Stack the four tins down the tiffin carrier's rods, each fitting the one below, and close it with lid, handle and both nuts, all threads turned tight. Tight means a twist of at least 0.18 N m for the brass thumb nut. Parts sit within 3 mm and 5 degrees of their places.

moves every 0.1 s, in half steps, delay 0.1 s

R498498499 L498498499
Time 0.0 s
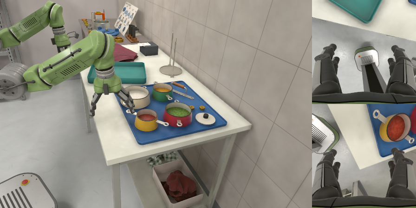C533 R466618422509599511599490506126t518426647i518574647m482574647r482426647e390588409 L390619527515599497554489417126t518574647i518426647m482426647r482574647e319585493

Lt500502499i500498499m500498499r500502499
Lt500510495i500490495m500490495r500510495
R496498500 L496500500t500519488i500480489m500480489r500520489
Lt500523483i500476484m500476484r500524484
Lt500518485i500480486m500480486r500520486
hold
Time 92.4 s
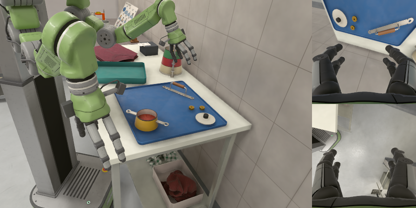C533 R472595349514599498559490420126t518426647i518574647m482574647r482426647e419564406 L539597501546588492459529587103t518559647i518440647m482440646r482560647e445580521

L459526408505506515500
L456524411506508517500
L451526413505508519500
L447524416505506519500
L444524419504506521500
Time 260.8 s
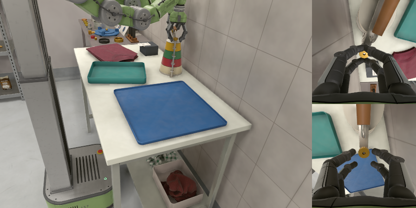C533 R534590567500600500600500503037t519474646i518526646m482525646r482475647e481555517 L534589617500600500405500469000t519503645i518495645m482495647r482505647e466551589

R501496496500472500500
R503496497500466500500
R501496498500462500500e504482500 Le501500498
R503496497500460500500
R503498499500460500500
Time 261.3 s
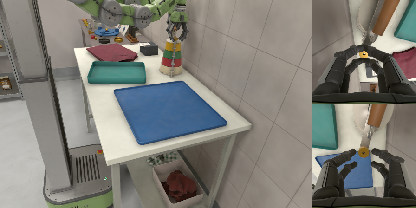C533 R535589567500600500595500531036t519474646i518526646m482526646r482474647e481553517 L534589617500600500405500469000t519503645i518495645m482495647r482505647e466551589

R503498499500464500500
R501498498500470500500
R499498497500478500500
hold
hold
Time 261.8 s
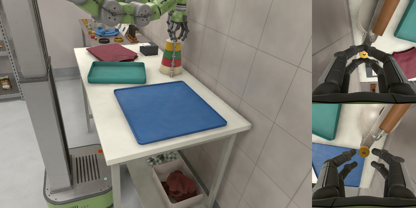C533 R536589568500600500583500555036t519474646i518526646m482526646r482474647e482551518 L534589617500600500405500469000t519503645i518495645m482495647r482505647e466551589

hold
R499500497t500501500i500499500m500499500r500501500
R499502497t500507499i500490498m500490498r500510498
Rt500502500i500498500m500498500r500502500
Rt500504500i500496500m500496500r500504500
Rt500504501i500497501m500497501r500503501
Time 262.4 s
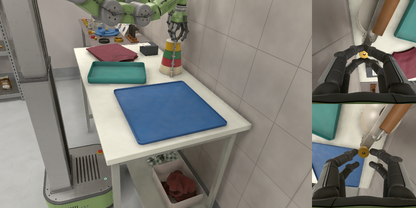C533 R536590568500600500584500555028t519478646i518522646m482521646r482479646e482551518 L534589617500600500405500469000t519504645i518495645m482495647r482505647e466551589

hold
Rt500502500i500496500m500496500r500504500
Rt500499499i500501500m500495500r500505500
Rm500495500r500505500
Rr500505500
